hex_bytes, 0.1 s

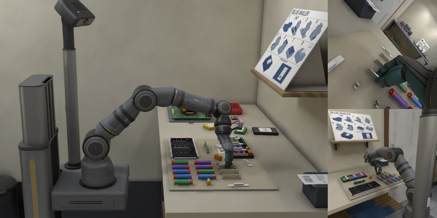R 252 640 1505, 0 100 0, 4 0 -100, 0, tips 13 31 105, 21 44 106, 5 44 106. Base. Camera 668, 0 27 96, 100 -1 0

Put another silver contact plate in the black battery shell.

800800800800800800FFF8208977887EC7B37CE7F97B47C7800800800
